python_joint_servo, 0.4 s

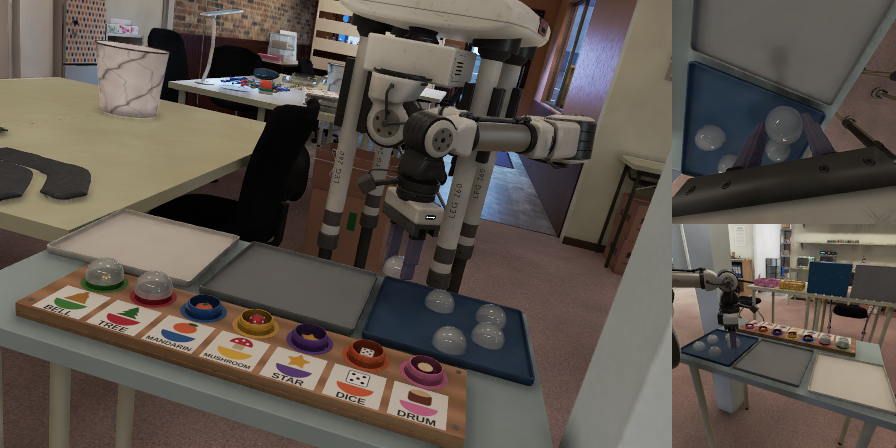R joints -94 97 87 129 -98 -87 6, 563 178 69, 0 0 -100, -66 -75 0, 49. Torso joints 510. Base. Camera 1405 417 411, -87 -38 -32, -45 88 17
arm.servo_j([-1.640, 1.701, 1.522, 2.258, -1.704, -1.526, 0.104])
arm.gripper.move(0.049)
torso.move(0.510)
base.move(0.000, 0.000, 0.000)

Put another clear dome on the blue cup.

arm.servo_j([-1.365, 1.732, 1.510, 2.081, -1.744, -1.546, -0.139])
arm.gripper.move(0.047)
torso.move(0.511)
